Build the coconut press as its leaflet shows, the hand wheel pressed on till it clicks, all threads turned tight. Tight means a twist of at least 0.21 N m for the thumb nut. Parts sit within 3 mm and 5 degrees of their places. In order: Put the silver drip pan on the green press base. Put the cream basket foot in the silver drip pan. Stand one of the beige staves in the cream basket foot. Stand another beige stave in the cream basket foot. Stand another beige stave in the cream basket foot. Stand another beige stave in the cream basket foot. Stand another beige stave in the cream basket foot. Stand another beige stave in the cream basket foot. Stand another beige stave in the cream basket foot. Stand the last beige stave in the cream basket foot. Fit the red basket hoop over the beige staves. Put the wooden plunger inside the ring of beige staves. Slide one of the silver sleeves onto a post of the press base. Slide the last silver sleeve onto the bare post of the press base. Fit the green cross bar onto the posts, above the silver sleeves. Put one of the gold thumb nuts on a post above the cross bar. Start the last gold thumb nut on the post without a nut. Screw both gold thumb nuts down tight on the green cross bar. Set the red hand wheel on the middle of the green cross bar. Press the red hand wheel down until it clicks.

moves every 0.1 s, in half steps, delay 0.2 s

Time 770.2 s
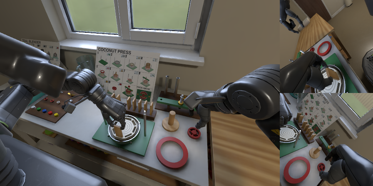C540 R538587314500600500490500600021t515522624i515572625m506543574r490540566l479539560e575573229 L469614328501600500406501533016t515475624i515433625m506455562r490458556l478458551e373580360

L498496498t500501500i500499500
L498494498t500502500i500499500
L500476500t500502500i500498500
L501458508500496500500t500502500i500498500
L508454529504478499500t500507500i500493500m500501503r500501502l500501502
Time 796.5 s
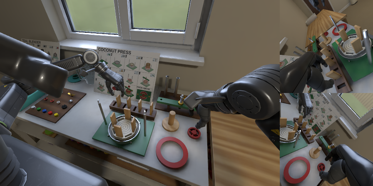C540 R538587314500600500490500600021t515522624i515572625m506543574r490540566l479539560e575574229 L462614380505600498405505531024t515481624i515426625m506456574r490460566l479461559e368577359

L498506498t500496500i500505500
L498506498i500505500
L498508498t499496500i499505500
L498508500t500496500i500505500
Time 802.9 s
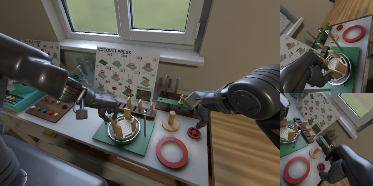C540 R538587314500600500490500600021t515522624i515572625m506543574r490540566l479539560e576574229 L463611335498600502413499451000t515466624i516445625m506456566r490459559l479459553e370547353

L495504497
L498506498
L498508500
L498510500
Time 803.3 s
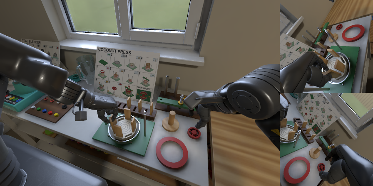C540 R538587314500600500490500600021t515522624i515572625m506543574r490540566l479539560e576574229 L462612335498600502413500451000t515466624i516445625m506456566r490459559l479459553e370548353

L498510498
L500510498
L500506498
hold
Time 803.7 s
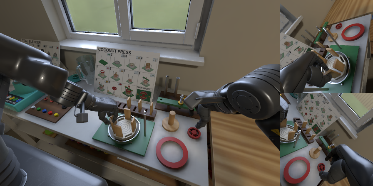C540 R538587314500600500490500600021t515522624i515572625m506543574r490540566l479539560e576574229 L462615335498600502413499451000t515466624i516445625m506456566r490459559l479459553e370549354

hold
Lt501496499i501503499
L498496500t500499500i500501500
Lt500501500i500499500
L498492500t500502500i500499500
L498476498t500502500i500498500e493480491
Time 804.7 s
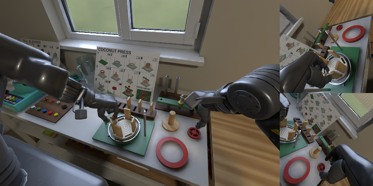C540 R538587314500600500490500600021t515522624i515572625m506543574r490540566l479539560e576574229 L463607336499600502411500453006t515470624i516441625m506456567r490459559l479459554e369545352

L554490563500544498500t500501500m500501504l500500503
L559508572499548496500m500500502
L559510572499550494500m500500502r500500502l500500502
L557510570499550494500m500499502l500500501e551554527
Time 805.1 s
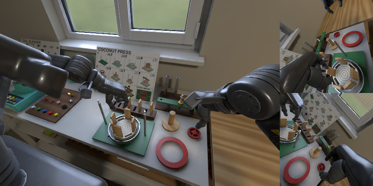C540 R538587314500600500490500600021t515522624i515572625m506543574r490540566l479539560e576574229 L474603349500600501402501481013t515474624i515433626m507458571r490459563l478460557e372552355

L557512568501550496500
L555518567501548496500r500501501l500501501
L552528561499544496500m500499501
L535536541500530498500r500501501l501501501
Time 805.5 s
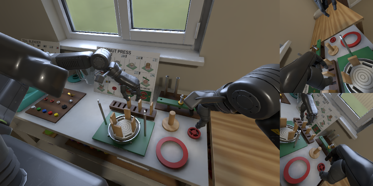C540 R538587314500600500490500600021t515522624i515572625m506543574r490540566l479539560e576574229 L489607365503600499402504521014t515474624i515433626m507457573r490459565l478460559e385564361

L515538520502514498500
L501524506
hold
hold
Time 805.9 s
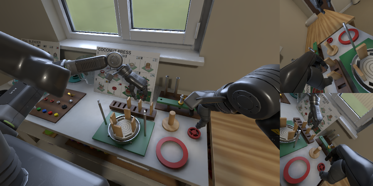C540 R538587314500600500490500600021t515522624i515572625m506543574r490540566l479539560e575574229 L492614369504600498405505530014t515474624i515433626m507456574r490460566l479461559e393572362

hold
L500514500500502500500t500498500i500503500
L500526500t500495500i500506500e506508501
L500522500e504506501
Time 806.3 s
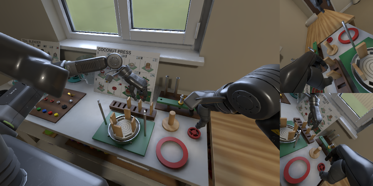C540 R538587314500600500490500600021t515522624i515572625m506543574r490540566l479539560e575574229 L492615369504600499405505531014t515474624i515433626m507456574r490460566l479461559e393573362

Lt500496500i501506500
Lt500496500i501506500
Lt500496500i501506500
L496498499t499496500i500506500
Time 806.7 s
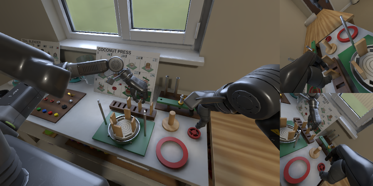C540 R538587314500600500490500600021t515522624i515572625m506543574r490540566l479539560e576574229 L493618369504600499405505531005t515468624i516441626m507456574r490460566l479461559e393573362

Lt499496500i500506500
Lt500499500i500504499
Lt501495498i501506497m500500499r500499499l500500499
Lt501494498i501506497m500500497r500500497l500500497
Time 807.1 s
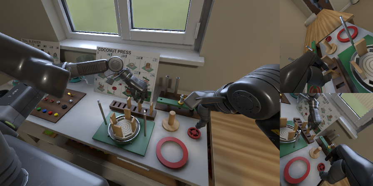C540 R538587314500600500490500600021t515522624i515572625m506543574r490540566l479539560e576574229 L492618369504600499405505531000t515466625i516445626m507456574r490460566l479461559e393573362

Lt501492498i501507498
Lm500500497r500500497
L498494498m500500497r500500497l500499498
L498474498
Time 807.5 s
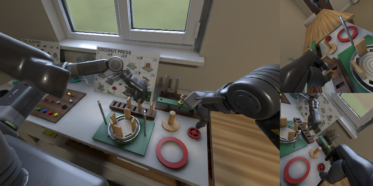C540 R538587314500600500490500600021t515522624i515572625m506543574r490540566l479539560e576574229 L492618369504600499405505531000t515465624i516445626m507456571r491460563l479461557e393574362

L498446498m500500497r499499498l500499498
L498408498
L500380498e515440490
L497364496m500500499r500499499l500500499e522430487
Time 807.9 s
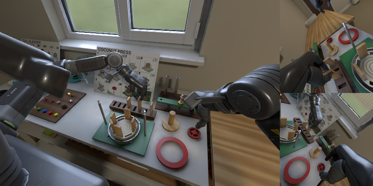C540 R538587314500600500490500600021t515522624i515572625m506543574r490540566l479539560e576574229 L492608369504600499405505531000t515465624i516446626m507456567r490459560l478460554e393569362

L497360496e526430482
L497362494500502502500e535434479
L495362495e539432474
L495376491500504500500e534444473
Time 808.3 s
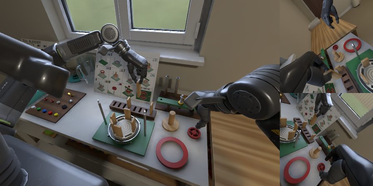C540 R538587314500600500490500600021t515522624i515572625m506543574r490540566l479539560e576574229 L493576369504600499405504532000t515465624i516446626m507456566r490458559l478460554e398554358

L494396485500508500500e532454473
L490440473500514500500e520474485
L484472460500522500500e501490494
L474494437500534500500
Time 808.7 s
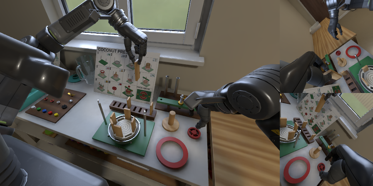C540 R538587314500600500490500600021t515522624i515572625m506543574r490540566l479539560e576574229 L492558365504600499407504537000t515465624i516446626m507456566r490458559l478460553e404544353

L467496418500544500500
L465496404500552500500
L465498402500552500500e497510505
L466500408498550500500e500504502
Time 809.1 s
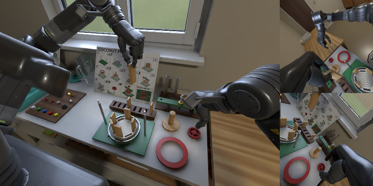C540 R538587314500600500490500600021t515522624i515572625m506543574r490540566l479539560e576574229 L485557347503600498426504567000t515465624i516446626m507456566r490458559l478460553e401546354

L469502418498546500500
L476512435498534500500
L486532458498522500500
L490568477498512500500
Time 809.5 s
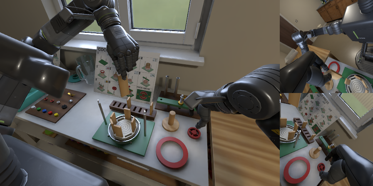C540 R538587314500600500490500600021t515522624i515572625m506543574r490540566l479539560e576574229 L480559333503600497446504584000t515465624i516446626m507456566r490458559l478460553e401548355

L492604487500508500500e481558523
L493628493e477566524
L495632497e479568519
L497632496e484572517
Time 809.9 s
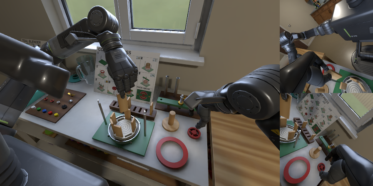C540 R538587314500600500490500600021t515522624i515572625m506543574r490540566l479539560e576574230 L479579329502600497452504587000t515465624i516446626m507456566r490458559l478460553e398559359

L497626496e486566512
L496602499e489554508
L498566500500500500500
L498532498
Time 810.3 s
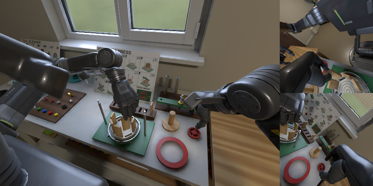C540 R538587314500600500490500600021t515522624i515572625m506543574r490540566l479539560e576574229 L479605329502600496452504587000t515465624i516446626m507456566r490458559l478460553e394572362

L498510498
hold
hold
hold
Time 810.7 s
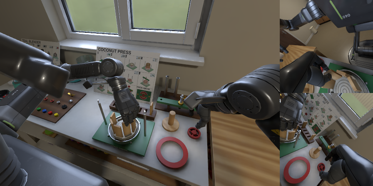C540 R538587314500600500490500600021t515522624i515572625m506543574r490540566l479539560e576574229 L479609329502600496452504587000t515465624i516446626m507456566r490458559l478460553e394575362

L500500498498496498500
L502502498498494498500
L500506498500496500500
L500506498
L499504496
L499502494
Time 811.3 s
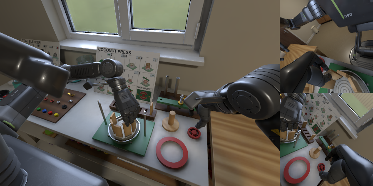C540 R538587314500600500490500600021t515522624i515572625m506543574r490540566l479539560e576574229 L479610329502600496449505586000t515465624i516446626m507456566r490458559l478460553e394576362

L499504496
L498506498
L498508500
L496510501
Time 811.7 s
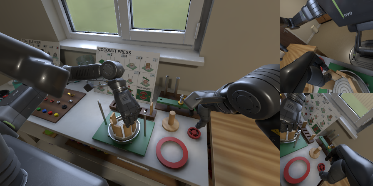C540 R538587314500600500490500600021t515522624i515572625m506543574r490540566l479539560e576574229 L480612328502600496449505586000t515465624i516446626m507456566r490458559l478460553e394576362

L496510501
L496510501
hold
L498500498
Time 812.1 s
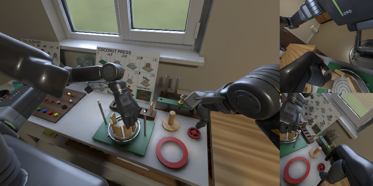C540 R538587314500600500490500600021t515522624i515572625m506543574r490540566l479539560e576574229 L480614329502600496449505586000t515465624i516446626m507456566r490458559l478460553e393578362

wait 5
L498498498
hold
hold
Lt501496499i501504499
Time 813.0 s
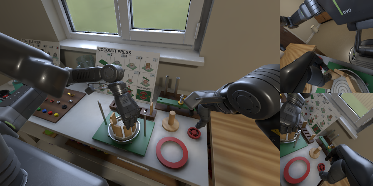C540 R538587314500600500490500600021t515522624i515572625m506543574r490540566l479539560e576574229 L480615329502600496449505586000t515465624i516445626m507456566r490458559l478460553e393578362

L498496498t500499500i500501500
Lt500501500i500499500
L498492498t500502500i500499500
L498476500t500502500i500498500
L499458506500496500500t500503500i499497500e500474498
L496450529500486500500t500506500i499491499m500500502r500500502l500500501e486466498
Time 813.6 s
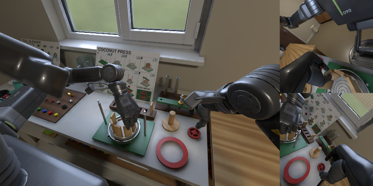C540 R538587314500600500490500600021t515522624i515572625m506543574r490540566l479539560e576574229 L480613329502600496449505586002t515467625i516444626m507456566r490458559l478460553e394577362

L494452555500474500500t500508500i499489499m500500505r500502503l500500502
L494468580500464500500t500505500m500500505r500502503
L492482592500458500500t500501500m499500505r500502503l500500502
L493490598502454500500i500499500m499500502r500500502
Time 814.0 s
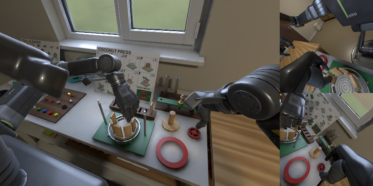C540 R538587314500600500490500600021t515522624i515572625m506543574r490540566l479539560e576574229 L479604337502600496438505579013t515474625i515435625m507456570r490460561l478460555e389572362

L493490598502454500500m500500502r500500502l500500502e473488498
L493490598502454500500r500500502e477486497
L492496594502456498500r500500502l500500502e484492498
L494522580502464500500e488508500
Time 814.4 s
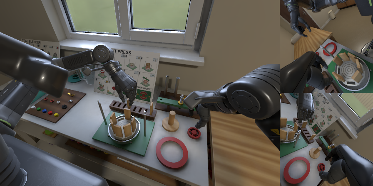C540 R538587314500600500490500600021t515522624i515572625m506543574r490540566l479539560e576574229 L478602358503600497416504554014t515474625i515432625m506456573r490460564l478460557e383570361

L495548561500472500500r500499501l501501502e492518501
L495560537500482500500
L496548515
L498530500
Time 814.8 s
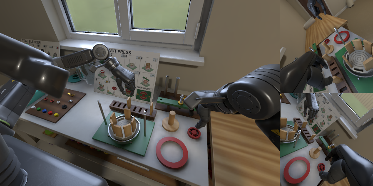C540 R538587314500600500490500600021t515522624i515572625m506543574r490540566l479539560e576574229 L477609373504600498405504532014t515474625i515432625m507456574r490460566l478460559e381573361

hold
hold
hold
L498512498t500496500i500503500
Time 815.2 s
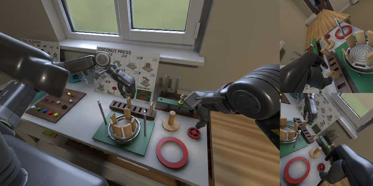C540 R538587314500600500490500600021t515522624i515572625m506543574r490540566l479539560e576574229 L477614374504600498405504531014t515474625i515432625m507456574r490460566l479461560e380575362

L496524501t500494500i500505500
L496520501t500494500i500505500
Lt500494500i500505500
L498498498502500500500t500495500i500505500
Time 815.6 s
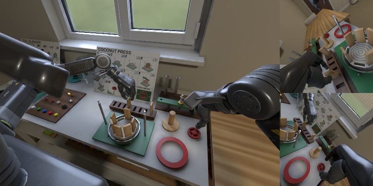C540 R538587314500600500490500600021t515522624i515572625m506543574r490540566l479539560e576574229 L477618375504600498405504531007t515469625i515436626m507456574r490460566l479461560e380577362

L498498498t500495500i500505500
Lt500495500i501506500
Lt500495500i501506500
Lt500497499i500503499
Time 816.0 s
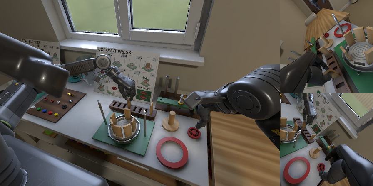C540 R538587314500600500490500600021t515522624i515572625m506543574r490540566l479539560e576574229 L477618375504600499405504531000t515463625i516442626m507456574r490460566l479461560e380577362

Lt501494497i501506497m500500498r500500497l500500498
Lm500500497
Lt501491498i501508498m500500497r500500497l501500497
Lm500500497r500500497
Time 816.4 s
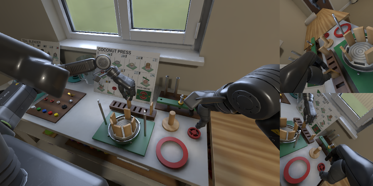C540 R538587314500600500490500600021t515522624i515572625m506543574r490540566l479539560e576574229 L477618375504600499405504531000t515463624i516443625m507456572r490460564l479461558e380577362

L498494498m500500497r500500497l501500498
L498474498m500500497l500500498
L498448498
L498412498i501509497m500500498r500499498l500499498e508454497
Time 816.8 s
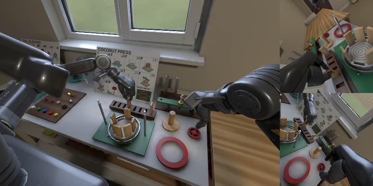C540 R538587314500600500490500600021t515522624i515572625m506543574r490540566l479539560e576574229 L477615375504600499405504531000t515462625i516442626m507456568r490460561l479460555e380576362

L498384498e511440494
L498366498e521434493
L497366496e525438490
L497362494500502500500e528434486
